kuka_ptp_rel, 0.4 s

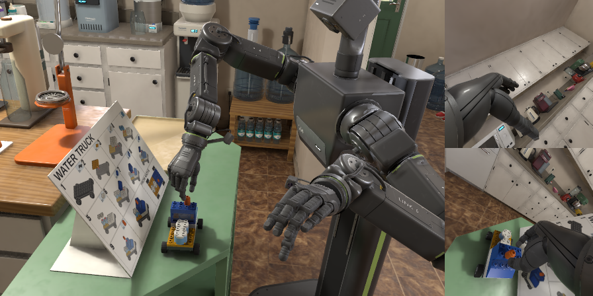R joints 112 12 -117 101 80 -37 48, 484 94 132, 0 -2 -100, 63 78 -2, 15, tips 12 20 104, 13 59 106, 6 36 61, -8 34 55, -18 32 49. L joints -35 62 55 139 1 -68 63, 420 519 338, 66 56 -50, -38 -32 -87, 81, tips 13 10 103, 18 -89 104, 3 -90 105, -11 -90 102, -24 -88 86. Torso joints 718. Base. Camera 596 888 690, -21 -86 -47, -98 22 4

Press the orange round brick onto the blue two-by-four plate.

R: PTP_REL {A1 0.25, A2 0.54, A3 1.67, A4 -0.32, A5 1.77, A6 -1.56, A7 -1.83}
R: GRIP(14.9)
R: SET_middle({middle_x 0.0, middle_y 1.0, middle_z -0.1})
L: PTP_REL {A1 -0.01, A2 0.00, A3 -0.05, A4 -0.04, A5 -0.05, A6 0.04, A7 0.04}
